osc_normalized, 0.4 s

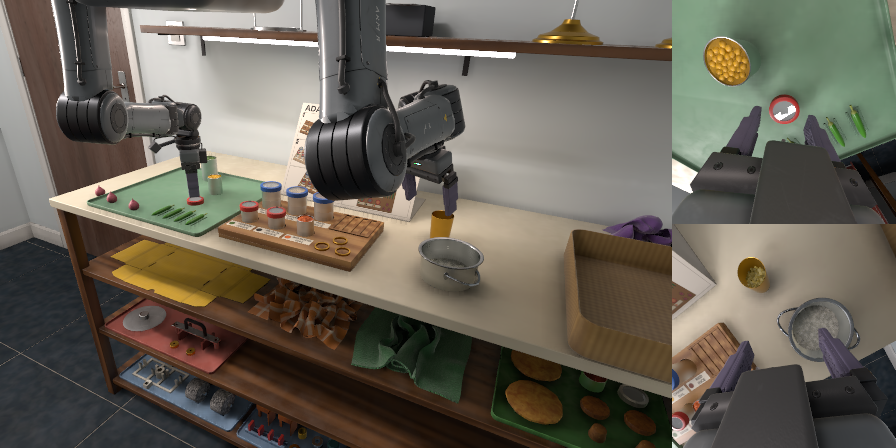R 315 -337 958, 32 -13 -94, -39 -92 0, 94. L 328 349 848, 0 0 -100, -71 -70 0, 63. Base. Camera -516 -498 1289, 82 38 -43, 43 -90 3

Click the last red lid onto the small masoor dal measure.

[0.000, 0.000, 0.000, 0.000, 0.000, 0.000, -1.00, -0.004, -0.005, -0.165, 0.000, 0.000, 0.007, 0.52, 0.000, 0.000, 0.000]
